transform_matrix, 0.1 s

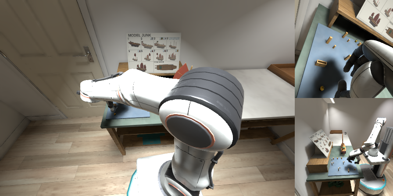R 492 278 89, -2 -3 -100, 89 -45 0, 12, tips 24 42 154, 24 91 156, 9 62 105, -14 57 94, -31 55 85. Base. Head -8 47. Camera 20 146 648, 67 -10 -73, -14 -99 0
matrix: 0.446 0.895 -0.017 0.492 0.894 -0.447 -0.026 0.278 -0.031 -0.004 -1.000 0.089; gripper: 0.012; thumb: 0.024 0.042 0.154; index: 0.024 0.091 0.156; middle: 0.009 0.062 0.105; ring: -0.014 0.057 0.094; little: -0.031 0.055 0.085
base: 0.000 0.000 0.000
head: -0.140 0.821

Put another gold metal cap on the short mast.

matrix: 0.416 0.909 0.020 0.471 0.910 -0.415 -0.015 0.301 -0.005 0.025 -1.000 0.060; index: 0.024 0.090 0.156; ring: -0.014 0.058 0.093; little: -0.030 0.055 0.085
